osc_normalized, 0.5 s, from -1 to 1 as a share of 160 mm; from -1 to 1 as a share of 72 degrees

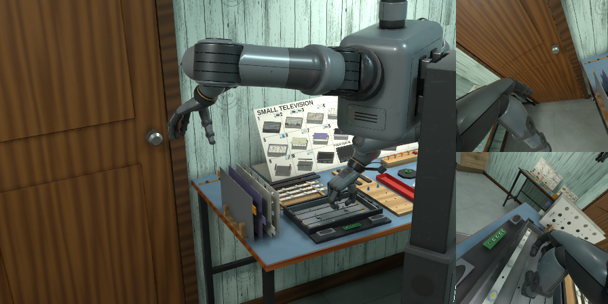R 275 -237 40, 3 4 -100, 52 85 5, 17, tips 18 22 108, 26 67 109, 6 44 75, -13 40 66. L 528 199 402, 0 1 -100, -100 0 0, 96, tips 17 13 122, 29 -106 123, 6 -107 125, -18 -107 121. Base. Camera -432 1310 968, 56 -73 -39, -81 -59 -5

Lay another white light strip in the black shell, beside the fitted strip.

[0.623, -0.242, 0.068, -0.005, 0.008, 0.007, 0.71, 0.000, 0.000, 0.000, 0.000, 0.000, 0.000, 0.000, 0.000, 0.000, 0.000, 0.000, 0.000, 0.000, 0.000, 0.000, 0.000, 0.000, 0.000, -1.00, 0.000, 0.000, 0.000, 0.000, 0.000, 0.000, 0.000, 0.000, 0.000, 0.000, 0.000, 0.000, 0.000, 0.000, 0.000]
